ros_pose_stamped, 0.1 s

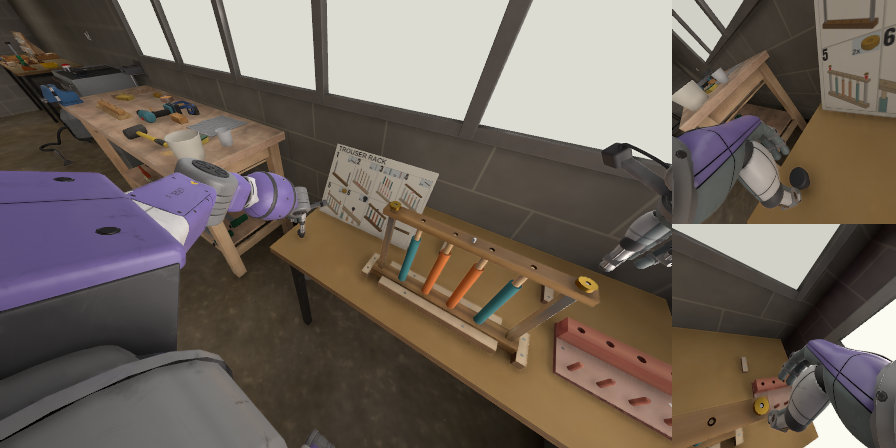R 531 -192 377, 0 0 -100, 76 -65 0, 44, tips 15 17 124, 24 76 125, 6 76 126, -10 40 66. L 497 528 66, 0 0 -100, -50 -87 0, 50, tips 15 -14 124, 24 -79 125, 6 -80 125, -10 -40 66. Base. Head 37 44. Camera 85 49 666, 58 43 -70, 60 -80 0
right_pose: {position: {x: 0.5313, y: -0.1916, z: 0.3768}, orientation: {x: 0.908, y: 0.418, z: -0.001, w: 0.001}}
right_gripper: {position: 0.0444}
right_thumb: {thumb_x: 0.0152, thumb_y: 0.0168, thumb_z: 0.1240}
right_index: {index_x: 0.0239, index_y: 0.0761, index_z: 0.1253}
right_middle: {middle_x: 0.0064, middle_y: 0.0764, middle_z: 0.1258}
right_ring: {ring_x: -0.0100, ring_y: 0.0403, ring_z: 0.0657}
left_pose: {position: {x: 0.4970, y: 0.5279, z: 0.0656}, orientation: {x: -0.966, y: 0.259, z: -0.002, w: 0.000}}
left_gripper: {position: 0.0501}
left_thumb: {thumb_x: 0.0153, thumb_y: -0.0144, thumb_z: 0.1244}
left_index: {index_x: 0.0236, index_y: -0.0793, index_z: 0.1253}
left_middle: {middle_x: 0.0062, middle_y: -0.0797, middle_z: 0.1250}
left_ring: {ring_x: -0.0099, ring_y: -0.0404, ring_z: 0.0657}
base: {forward: 0.0000, left: 0.0000, turn_left: 0.000}
head: {pan: 0.638, tilt: 0.770}

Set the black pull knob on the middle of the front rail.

right_pose: {position: {x: 0.5314, y: -0.1917, z: 0.3765}, orientation: {x: 0.909, y: 0.417, z: -0.001, w: 0.000}}
right_gripper: {position: 0.0451}
right_thumb: {thumb_x: 0.0154, thumb_y: 0.0168, thumb_z: 0.1239}
right_index: {index_x: 0.0238, index_y: 0.0756, index_z: 0.1252}
right_middle: {middle_x: 0.0065, middle_y: 0.0763, middle_z: 0.1258}
right_ring: {ring_x: -0.0100, ring_y: 0.0410, ring_z: 0.0650}
left_pose: {position: {x: 0.4973, y: 0.5273, z: 0.0616}, orientation: {x: -0.966, y: 0.259, z: -0.001, w: 0.000}}
left_gripper: {position: 0.0504}
left_thumb: {thumb_x: 0.0154, thumb_y: -0.0141, thumb_z: 0.1244}
left_index: {index_x: 0.0236, index_y: -0.0795, index_z: 0.1253}
left_ring: {ring_x: -0.0099, ring_y: -0.0402, ring_z: 0.0656}
